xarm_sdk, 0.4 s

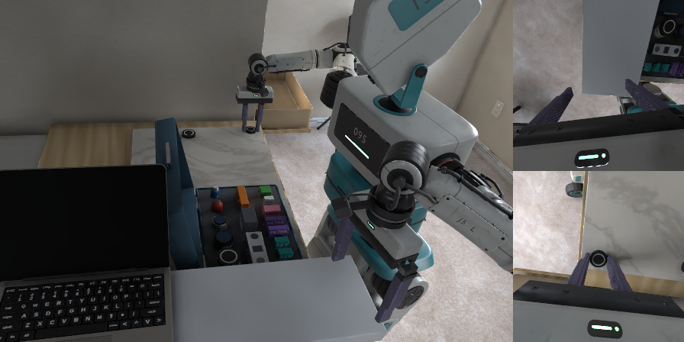R 145 -586 886, 0 0 -100, 98 -21 0, 41. L 350 320 1147, 0 0 -100, 0 -100 0, 128. Base. Camera 770 664 1749, -38 -70 -61, -91 40 10
right.set_servo_cartesian([145.4, -586.3, 885.6, 179.9, 0.0, 77.6])
right.set_gripper_position(273)
left.set_servo_cartesian([349.7, 319.9, 1147.0, 180.0, 0.0, 0.0])
left.set_gripper_position(850)
base.move(0.0, 0.0, 0.0)

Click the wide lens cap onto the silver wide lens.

right.set_servo_cartesian([154.2, -572.7, 932.6, 179.9, 0.0, 77.6])
right.set_gripper_position(207)
base.move(0.0, 0.1, 0.0)
